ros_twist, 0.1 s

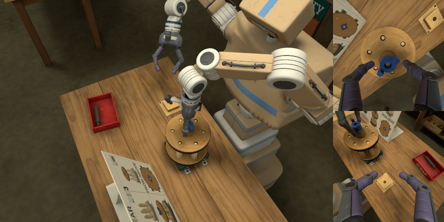R 385 -162 244, 43 48 -77, 75 -67 0, 50, tips 0 -33 146, 0 33 146. L 422 88 206, 0 0 -100, -66 -75 0, 67, tips 0 42 146, 0 -41 146. Base. Camera 719 543 1044, -25 -53 -81, -89 45 -2

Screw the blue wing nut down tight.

right_twist: {linear: {x: 0.000, y: 0.000, z: 0.000}, angular: {x: 0.00, y: 0.00, z: 0.00}}
right_gripper: {position: 0.050}
right_thumb: {thumb_x: 0.000, thumb_y: 0.000, thumb_z: 0.000}
right_index: {index_x: 0.000, index_y: 0.000, index_z: 0.000}
left_twist: {linear: {x: 0.005, y: 0.008, z: 0.003}, angular: {x: 0.03, y: 0.01, z: 1.96}}
left_gripper: {position: 0.067}
left_thumb: {thumb_x: 0.000, thumb_y: 0.000, thumb_z: 0.000}
left_index: {index_x: 0.000, index_y: 0.000, index_z: 0.000}
cmd_vel: {linear: {x: 0.000, y: 0.000}, angular: {z: 0.00}}
